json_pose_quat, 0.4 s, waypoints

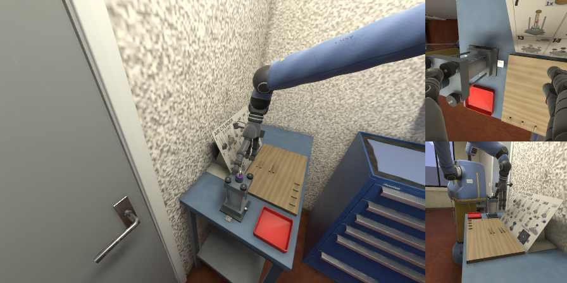R 671 -20 174, -33 12 -94, 88 -33 -35, 152, tips 0 -95 175, 15 91 178, -15 91 178. Base. Camera 143 13 619, 81 17 -56, 20 -98 0
{"arm": {"position": [0.671, -0.020, 0.174], "rotation": [0.146, -0.810, -0.560, 0.100], "gripper": 0.152, "thumb": [0.000, -0.095, 0.175], "index": [0.015, 0.091, 0.178], "middle": [-0.015, 0.091, 0.178]}, "base": [0.000, 0.000, 0.000]}

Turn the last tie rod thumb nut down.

{"arm": {"position": [0.683, 0.000, 0.172], "rotation": [0.138, -0.812, -0.559, 0.096], "gripper": 0.149, "thumb": [0.000, -0.088, 0.178]}}
